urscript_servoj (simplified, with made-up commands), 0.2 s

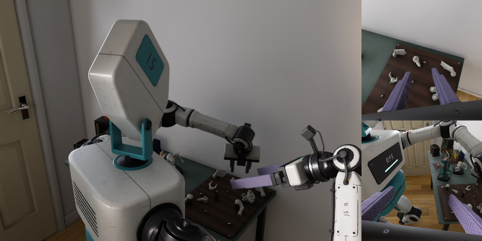R joints 67 58 -31 104 -37 96 -34, 335 -161 1072, -28 83 -48, 96 22 -18, 128. L joints 104 12 -106 78 -107 94 110, 602 138 867, 39 42 -82, 72 -70 -1, 48. Torso joints 226. Camera -231 -671 1533, 52 77 -37, 83 -56 -1
right: servoj([1.1736, 1.0120, -0.5328, 1.8070, -0.6525, 1.6704, -0.5911])
right: rq_move(0)
left: servoj([1.8182, 0.2079, -1.8422, 1.3676, -1.8591, 1.6359, 1.9262])
left: rq_move(160)
set_torso([0.226])

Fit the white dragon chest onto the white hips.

right: servoj([1.1728, 1.0124, -0.5322, 1.8077, -0.6518, 1.6690, -0.5912])
left: servoj([1.7491, 0.0270, -1.8469, 1.1290, -1.8609, 1.6460, 1.9598])
